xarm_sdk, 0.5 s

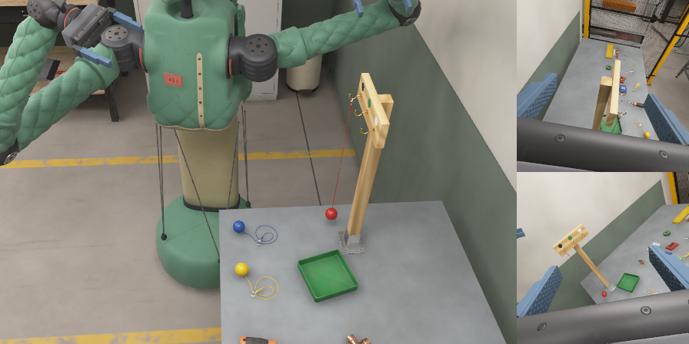R 596 -20 692, 34 92 -19, 89 -38 -27, 110. L 392 581 719, 90 22 -38, 21 -98 -8, 110. Camera 1574 377 1279, -71 -6 -70, -10 99 2
right.set_servo_cartesian([596.5, -20.3, 691.9, -124.7, -70.9, 13.2])
right.set_gripper_position(850)
left.set_servo_cartesian([392.1, 580.6, 718.7, -168.5, -67.2, 1.4])
left.set_gripper_position(850)

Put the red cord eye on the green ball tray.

right.set_servo_cartesian([585.2, 49.0, 670.6, -130.8, -71.3, 21.8])
right.set_gripper_position(827)
left.set_servo_cartesian([392.0, 580.5, 718.4, -168.4, -67.3, 1.3])
